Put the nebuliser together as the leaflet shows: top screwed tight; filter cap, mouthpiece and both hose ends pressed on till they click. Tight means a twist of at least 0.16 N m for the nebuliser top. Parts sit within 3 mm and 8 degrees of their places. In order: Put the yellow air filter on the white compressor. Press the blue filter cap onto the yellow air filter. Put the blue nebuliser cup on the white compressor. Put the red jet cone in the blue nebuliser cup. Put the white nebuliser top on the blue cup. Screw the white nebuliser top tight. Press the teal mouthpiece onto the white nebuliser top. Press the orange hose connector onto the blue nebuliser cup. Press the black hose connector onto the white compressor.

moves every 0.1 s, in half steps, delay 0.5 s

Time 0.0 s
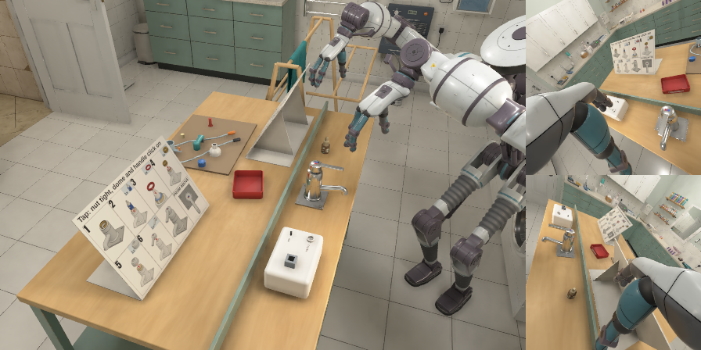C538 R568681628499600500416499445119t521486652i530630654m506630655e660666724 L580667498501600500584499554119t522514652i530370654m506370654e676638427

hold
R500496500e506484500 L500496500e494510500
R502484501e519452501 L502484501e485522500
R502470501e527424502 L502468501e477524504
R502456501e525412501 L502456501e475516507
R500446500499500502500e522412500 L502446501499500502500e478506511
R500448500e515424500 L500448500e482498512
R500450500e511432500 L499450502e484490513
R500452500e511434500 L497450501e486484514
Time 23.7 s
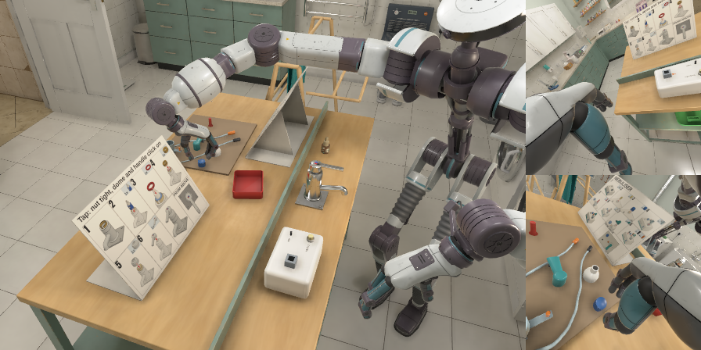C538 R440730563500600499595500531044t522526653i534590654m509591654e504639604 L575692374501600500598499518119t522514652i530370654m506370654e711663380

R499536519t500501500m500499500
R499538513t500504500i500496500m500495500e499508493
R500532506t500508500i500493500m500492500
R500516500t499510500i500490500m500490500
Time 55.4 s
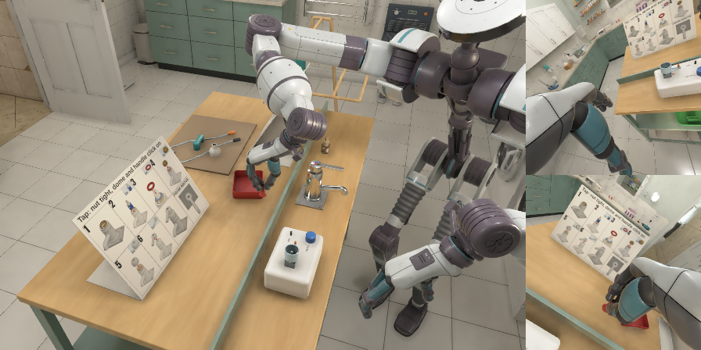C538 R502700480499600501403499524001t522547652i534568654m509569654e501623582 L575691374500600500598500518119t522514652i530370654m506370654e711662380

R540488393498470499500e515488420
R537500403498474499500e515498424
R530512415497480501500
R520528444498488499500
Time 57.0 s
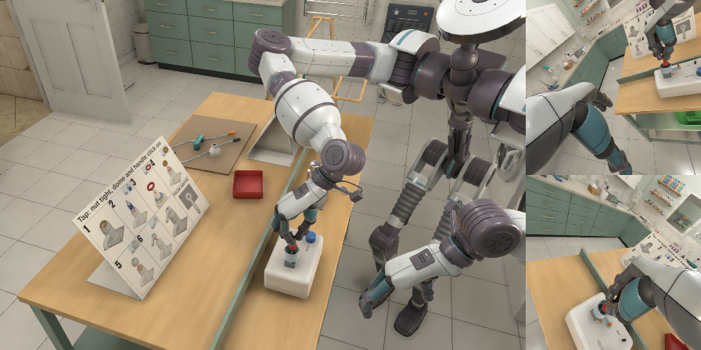C538 R522699429499600501402500478001t522547652i534568654m509569654e506621539 L575692374500600500598500518119t522514652i530370654m506370654e711663380

R500514500
R500512500
R500512500
R500512500
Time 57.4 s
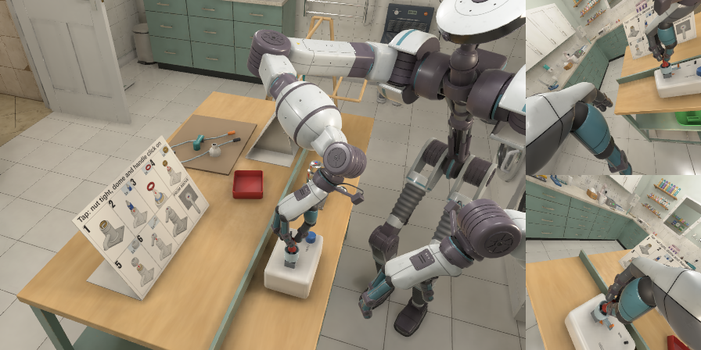C538 R522701429496600499402496478001t522547652i534568654m509569654e506622539 L575692374501600500598500518119t522514652i530370654m506370654e711663380

R500512500
R500512500
R500510500
hold
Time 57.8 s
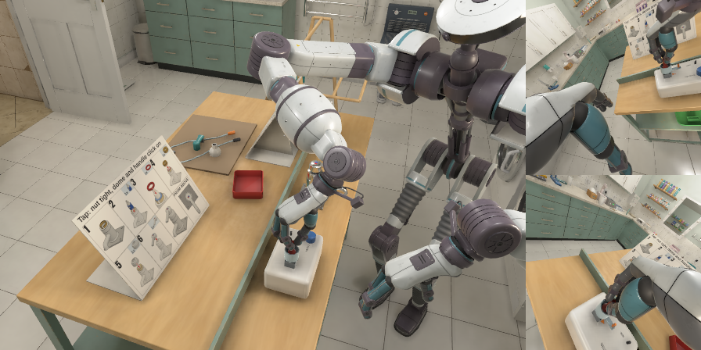C538 R522704428496600499402496478001t522547652i534568654m509569654e506623538 L575692374501600500598500518119t522514652i530370654m506370654e711663380

hold
hold
Rt500504499i500498499m500498499
R500500500500498500500t500501500i500499500m500499500
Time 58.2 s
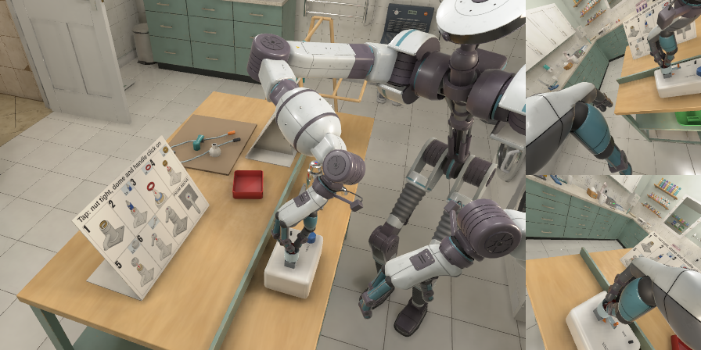C538 R522706428496600499402496478001t522547652i534568654m509569654e506625538 L575692374501600500598500518119t522514652i530370654m506370654e711663380

Rt500499500i500501500m500501500
hold
Rt500499500i500501500m500501500
Rt500499500i500502500m500502500
Rt500495500i500505500m500505500
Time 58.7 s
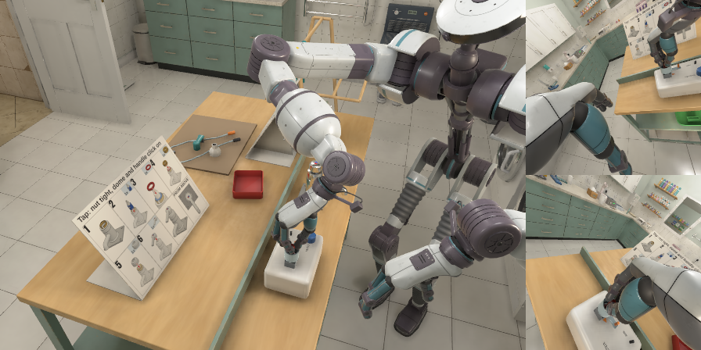C538 R522707428496600499402496478002t522546652i534568654m509569654e506625538 L575692374500600500598500518119t522514652i530370654m506370654e711663380

Rt500493500i500510500m500509500
Ri500508500m500507500
Rm500503500
R501492503t500498501
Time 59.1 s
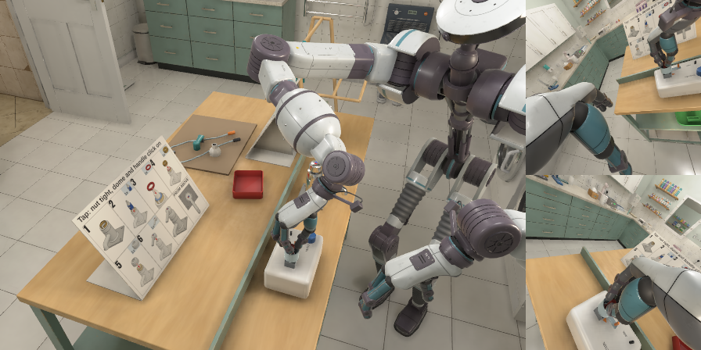C538 R522707428496600499403496477005t522545653i534569654m509571654e506625538 L575692374501600500598500518119t522514652i530370654m506370654e711663380

R502480505t500498501m500501501
R495476524500506500500t500495501i500504501m500504501
R482480551500514500500t500493500i500507500m500507500
R468490580500522500500m500506500e487490559
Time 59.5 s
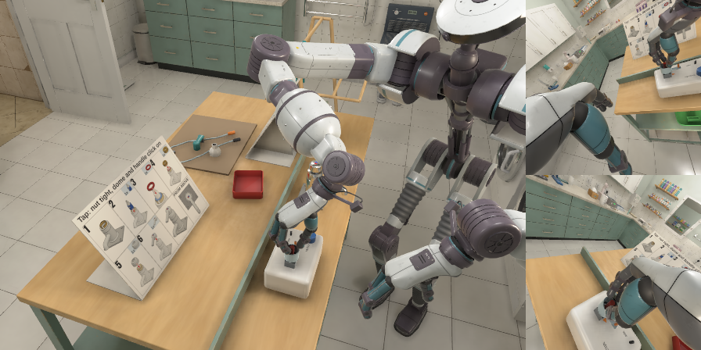C538 R522707428496600498403496477020t522539653i534578654m509579654e506625538 L575692374501600500598500518119t522514652i530370654m506370654e711663380

R460502596500526500500i500504500e484494573
R457508603501528498500
R456512605503530499500
R454510604503530499500
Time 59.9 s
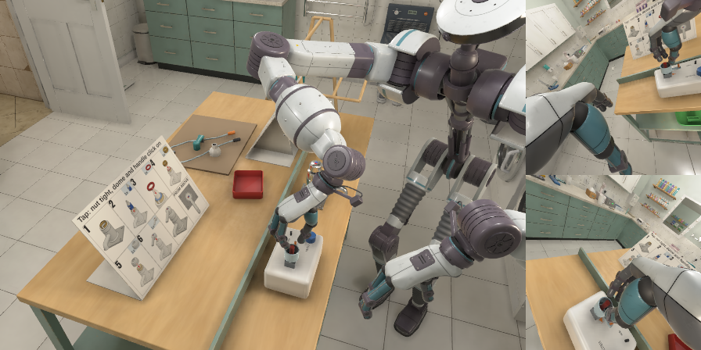C538 R521704432496600498402495480026t521535654i534581655m509581655e505623540 L575692374500600500598500518119t522514652i530370654m506370654e711663380

R456512605503530499500
R456512605501530498500e496510587
R456512605500530500500e498506585
R456512605502530501500
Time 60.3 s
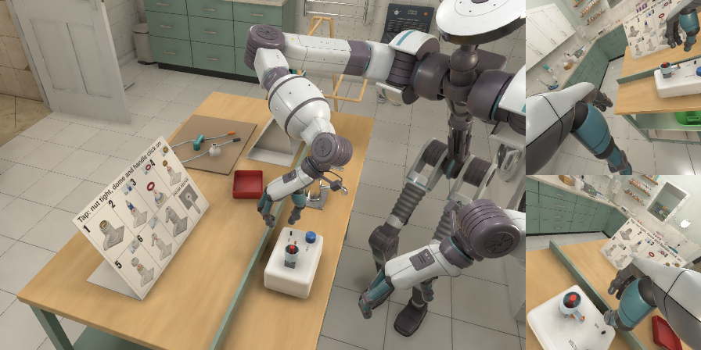C538 R513704451496600498400496498035t521530653i534586655m509586655e502623554 L575692375500600500598500518119t522514652i530370654m506370654e711664380

R456512605503530499500
R456512605503528499500
R456512605503528499500
R456512605501530498500e516516588
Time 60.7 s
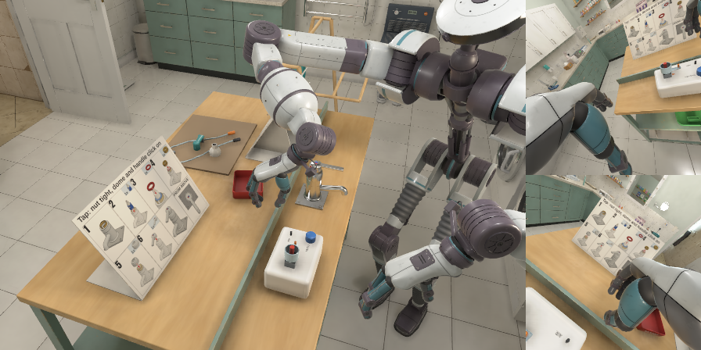C538 R504706473497600499402497519035t521530653i534586655m509586655e500626572 L575692374500600500598500518119t522514652i530370654m506370654e711664380

R456510605500530500500e520512584
R457510603502530501500
R457510603502528501500
R457512603501530498500
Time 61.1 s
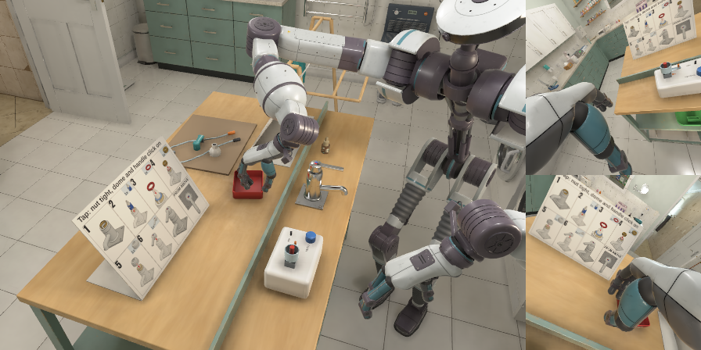C538 R495708494497600500408497539035t521530653i534586655m509586655e502629591 L575692374500600500598500518119t522514652i530370654m506370654e711663380

R456510605500530500500
R456510605500530500500
R457510603502528501500
R457510603503528499500e534514565
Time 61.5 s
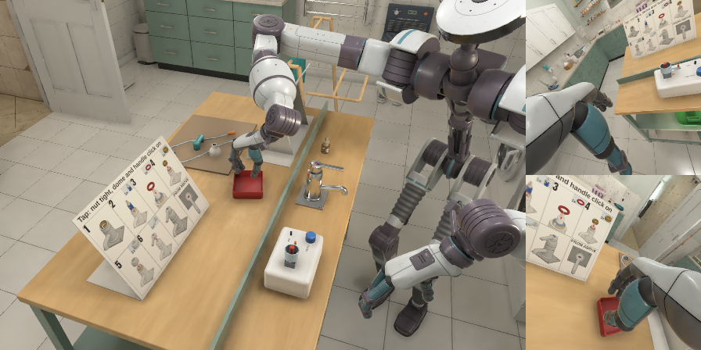C538 R486711516498600500418498557035t521530653i534586655m509586655e506632610 L575692374500600500598500518119t522514652i530370654m506370654e711663380

R455512603502528501500e536514560
R455510603500530500500
R456512605500530500500
R456512605500528500500
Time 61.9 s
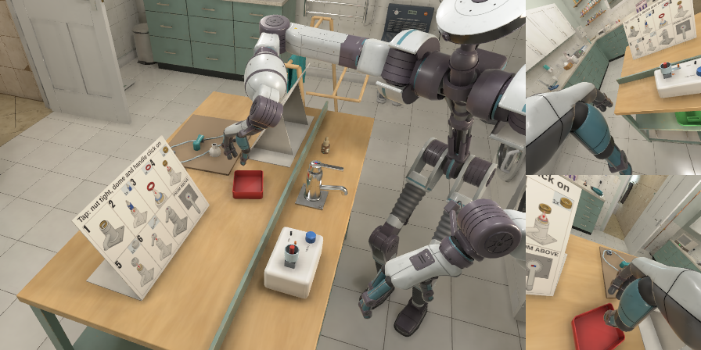C538 R477713538498600500432499573035t521530653i534586655m509586655e512637627 L575692374500600500598500518119t522514652i530370654m506370654e711663380

R457512603502528501500
R460518596502526501500
R464530585502522501500
R475534563500514500500
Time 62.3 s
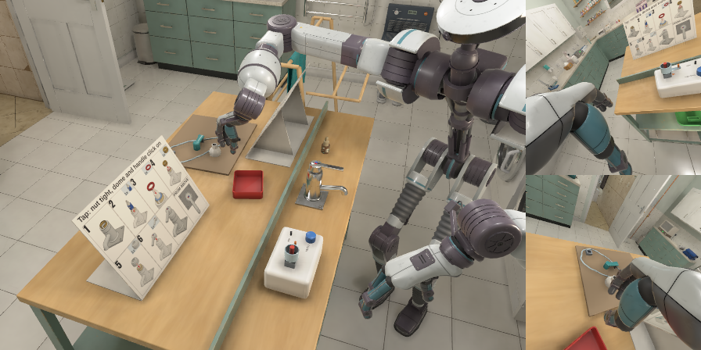C538 R468715559499600500448500586035t521530653i534586655m509586655e520641640 L575692374500600500598500518119t522514652i530370654m506370654e711663380

R484530539
R493518517
hold
R500502500
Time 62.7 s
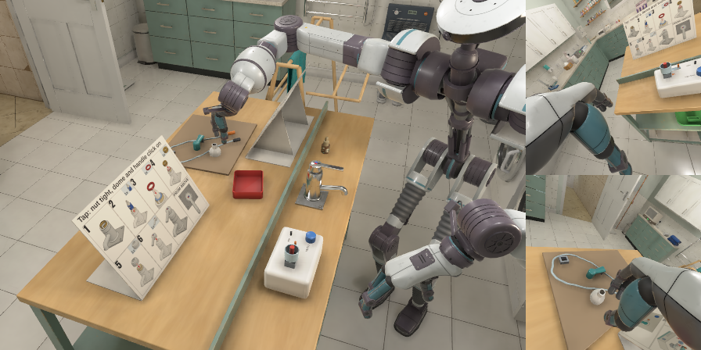C538 R460718579500600500465500594035t521530653i534586655m509586655e527644649 L575692374500600500598500518119t522514652i530370654m506370654e711663380

hold
hold
R494504500
R486512499
